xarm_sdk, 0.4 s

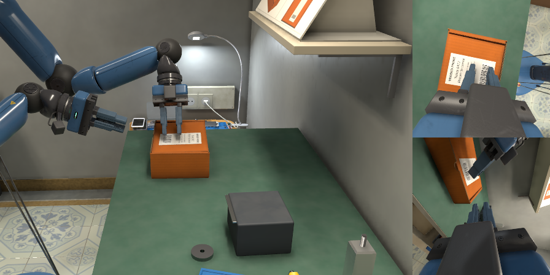R 435 -72 144, 94 -16 -31, 31 -6 95, 12. L 570 -28 98, -5 -53 -85, -99 15 -3, 28. Base. Camera 420 -1098 542, 21 90 -40, 98 -22 1
right.set_servo_cartesian([434.7, -72.3, 143.7, 108.2, -0.4, 80.1])
right.set_gripper_position(110)
left.set_servo_cartesian([569.8, -28.3, 98.0, -177.8, -31.9, -99.7])
left.set_gripper_position(257)
base.move(0.0, 0.0, 0.0)

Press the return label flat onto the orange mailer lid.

right.set_servo_cartesian([434.2, -72.8, 143.5, 108.2, -0.2, 80.1])
left.set_servo_cartesian([574.9, 42.2, 142.8, -174.6, -33.0, -99.3])
base.move(-0.1, 0.0, 0.0)
